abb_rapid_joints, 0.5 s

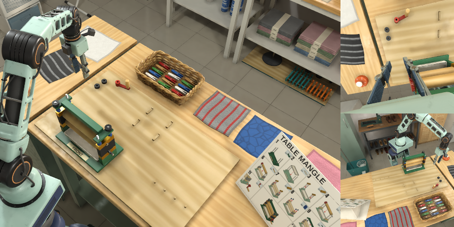R joints 5 32 20 87 -12 64 32, 561 85 213, -1 -1 -100, -25 -97 1, 43. Torso joints 415. Base. Camera -270 -619 1253, 58 20 -79, 37 -93 3
MoveAbsJ [4.7,31.8,19.9,86.6,-11.8,64.1,32.1], vmax, fine, tool0;
g_MoveTo 43.0;
Set_torso [414.6];
Set_base [0.0,0.0,0.0];

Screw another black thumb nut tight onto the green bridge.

MoveAbsJ [4.3,50.4,22.0,70.3,-19.2,62.5,8.3], vmax, fine, tool0;
Set_base [0.1,0.0,0.0];
